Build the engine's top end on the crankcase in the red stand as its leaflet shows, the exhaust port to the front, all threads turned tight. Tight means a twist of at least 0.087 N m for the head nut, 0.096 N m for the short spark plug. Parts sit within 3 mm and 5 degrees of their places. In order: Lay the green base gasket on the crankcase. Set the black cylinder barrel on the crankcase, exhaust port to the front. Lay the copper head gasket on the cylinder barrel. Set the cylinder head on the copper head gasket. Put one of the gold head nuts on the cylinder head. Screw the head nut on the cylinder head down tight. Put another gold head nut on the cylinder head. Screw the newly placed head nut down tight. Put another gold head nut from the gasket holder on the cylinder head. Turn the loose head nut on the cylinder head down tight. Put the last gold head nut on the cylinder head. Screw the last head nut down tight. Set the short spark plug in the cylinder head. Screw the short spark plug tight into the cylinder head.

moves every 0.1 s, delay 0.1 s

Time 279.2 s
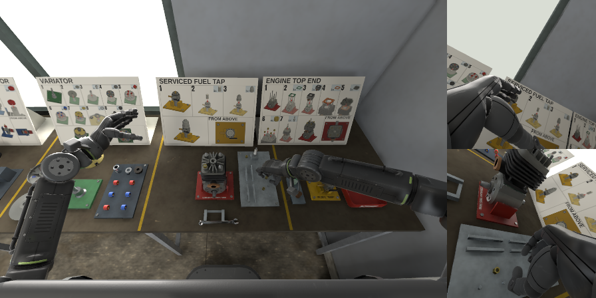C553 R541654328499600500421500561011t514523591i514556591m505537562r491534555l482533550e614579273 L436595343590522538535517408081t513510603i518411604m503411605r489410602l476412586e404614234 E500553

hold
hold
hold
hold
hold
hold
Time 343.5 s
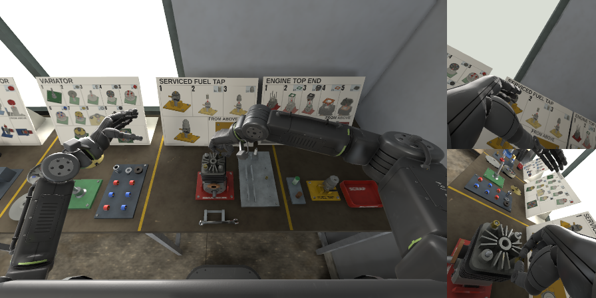C553 R498624337500600500409500541001t515530590i516550591m506537559r492534553l483534548e588576299 L436595343590522538535517408081t513510603i518411604m503411605r489410602l476412586e404614234 E500553

Rt497497500i502503500
Rt492500500i506500500
Rt490503500i509497500
Rt491505500i507496500
Rt497506500i503495500
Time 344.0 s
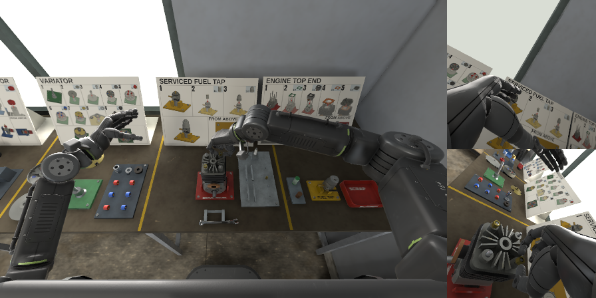C553 R498624337500600500409500541005t509528590i521553591m506537559r492534553l483534548e588576299 L436595343590522538535517408081t513510603i518411604m503411605r489410602l476412586e404614234 E500553

Rt503507498i498493498
Rt507509497i495491496
Rt507506498i495493497
hold
Rt507505498
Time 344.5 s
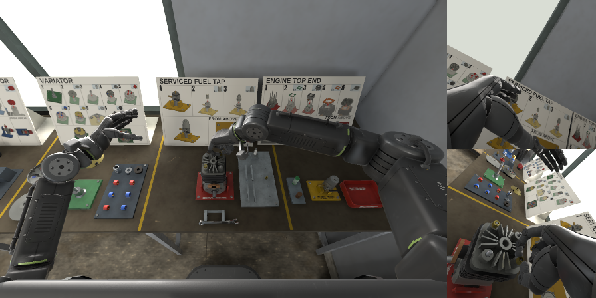C553 R498624337500600500409500541000t507534590i522547591m506537559r492534553l483534548e588576299 L436595343590522538535517408081t513510603i518411604m503411605r489410602l476412586e404614234 E500553

Rt507505497
Rt507506496i496494496
Rt508506496
hold
Rt506508495
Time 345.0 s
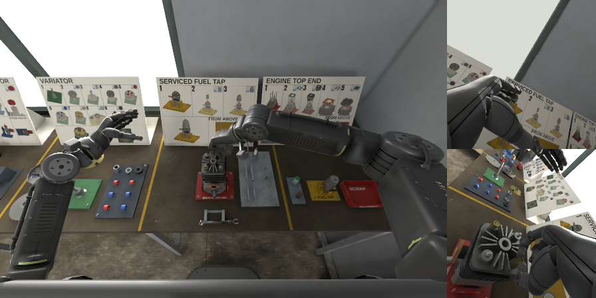C553 R498624337500600500409500541000t512532591i518549592m506537559r492534553l483534548e588576299 L436595343590522538535517408081t513510603i518411604m503411605r489410602l476412586e404614234 E500553

Ri499492496
Rt502499499i498500499
Rt502497499i498503499
Rt502495500i499505500
Rt499497500i501504500
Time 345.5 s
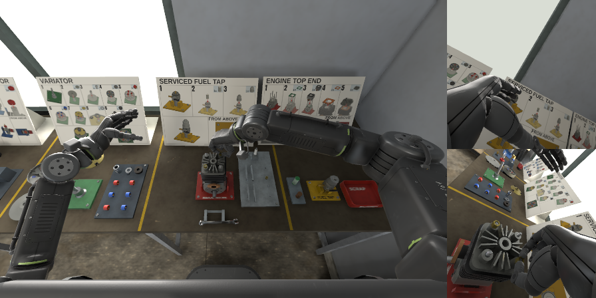C553 R498624337500600500409500541002t515530590i515551592m506537559r492534553l483534548e588576299 L436595343590522538535517408081t513510603i518411604m503411605r489410602l476412586e404614234 E500553

Rt494498500i504502500
Rt490502500i508498500
Rt490504500i508496500
Rt495505500i505495500
Rt501507499i500493498
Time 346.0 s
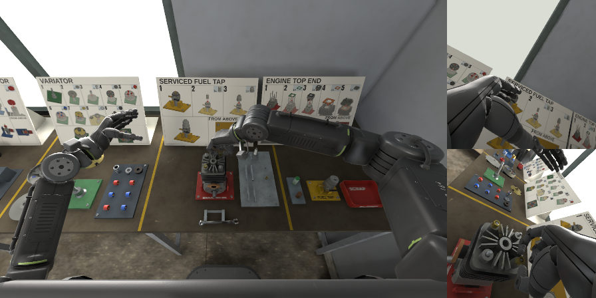C553 R498624337500600500409500541004t507529590i523552592m506537559r492534553l483534548e588576299 L436595343590522538535517408081t513510603i518411604m503411605r489410602l476412586e404614234 E500553

Rt506509498i496491497
Rt507509497i494491496
Rt507505499i496495498
Rt507505498
Rt508505497i497494496
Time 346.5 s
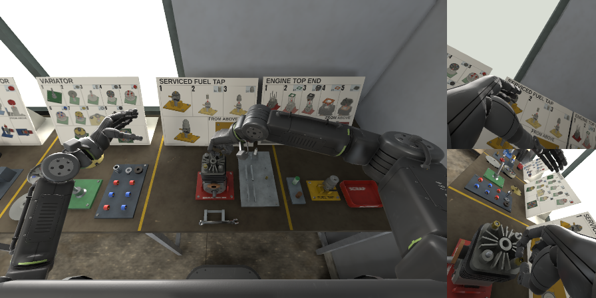C553 R498624337500600500409500541000t507534591i521547592m506537559r492534553l483534548e588576299 L436595343590522538535517408081t513510603i518411604m503411605r489410602l476412586e404614234 E500553

hold
Rt507506495i496494495
Rt507507495
hold
Ri500492496
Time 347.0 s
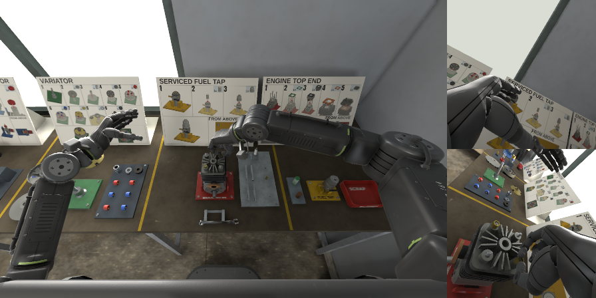C553 R498624337500600500409500541000t513532590i517549592m506537559r492534553l483534548e588576299 L436595343590522538535517408081t513510603i518411604m503411605r489410602l476412586e404614234 E500553

Rt504508496
Rt501498500i499502500
Rt502495500i499505500
Rt500495500
Rt497497500i503503500
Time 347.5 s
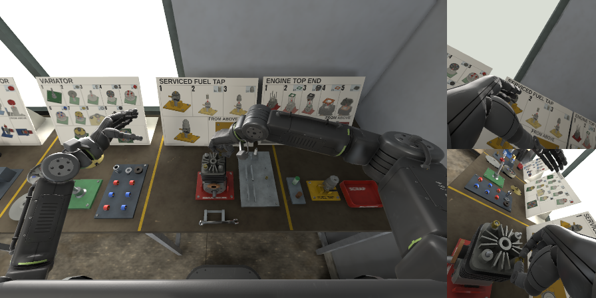C553 R498624337500600500409500541003t515529590i515551592m506537559r492534553l483534548e588576299 L436595343590522538535517408081t513510603i518411604m503411605r489410602l476412586e404614234 E500553

R501500499t492501500i507499500
Rt490504500i509496500
Rt492505500i506495500
Rt498506499i502494499
Rt504508498i497493497
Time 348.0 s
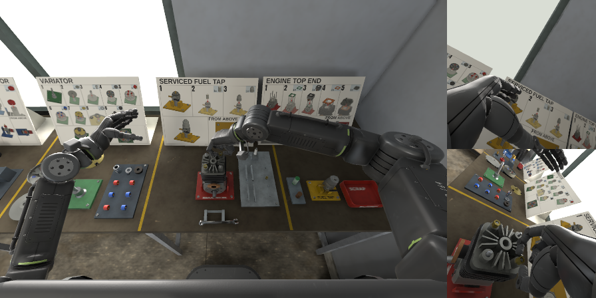C553 R498624337500600500409500541000t505531590i524550592m506537559r492534553l483534548e588576299 L436595343590522538535517408081t513510603i518411604m503411605r489410602l476412586e404614234 E500553

Rt507509497i494491496
Rt507505498
Ri496494497
Rt507505497i497494497
Rt507506496i497494496
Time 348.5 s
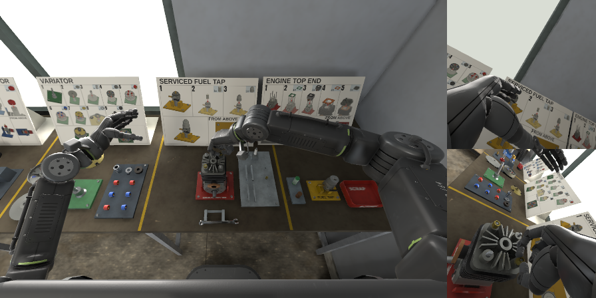C553 R498624337500600500409500541000t508533591i521548592m506537559r492534553l483534548e588576299 L436595343590522538535517408081t513510603i518411604m503411605r489410602l476412586e404614234 E500553

Ri497494496
Rt507507496i497493496
Ri497493496
Rt505508496
Rt505508495
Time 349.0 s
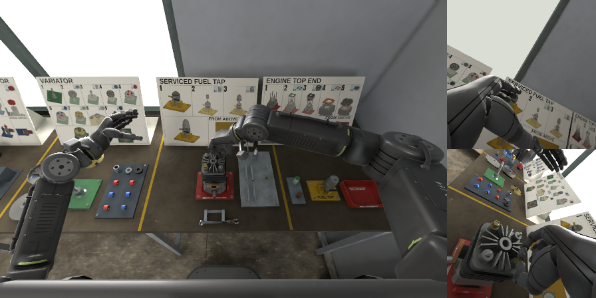C553 R498624337500600500409500541000t513532591i517549592m506537559r492534553l483534548e588576299 L436595343590522538535517408081t513510603i518411604m503411605r489410602l476412586e404614234 E500553

Rt502499499i500500499
Rt501496499i500503499
Rt500495500i499505500
Rt498497500i501503500
Rt494499500i506501500
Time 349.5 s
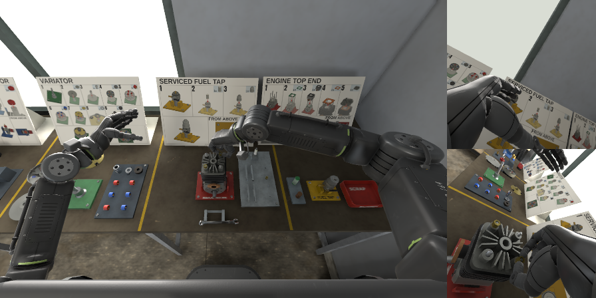C553 R498624337500600500409500541005t515528590i515553591m506537559r492534553l483534548e588576299 L436595343590522538535517408081t513510603i518411604m503411605r489410602l476412586e404614234 E500553

Rt490502500i509497500
Rt491504500i508496500
Rt495506500i503495500
Rt502507499i499493499
Rt506509498i495491497
